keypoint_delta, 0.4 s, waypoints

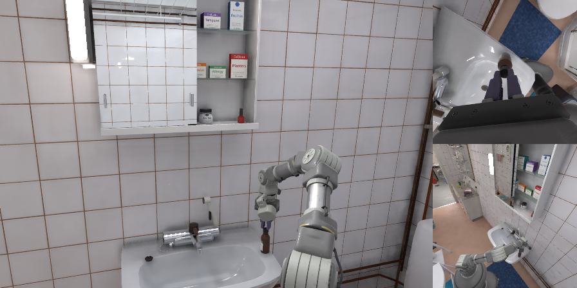R 225 654 1191, 0 100 0, 88 0 -48, 15. Camera 784, 0 24 97, 100 -2 0

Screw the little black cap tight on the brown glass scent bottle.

R499516500504500502504499502
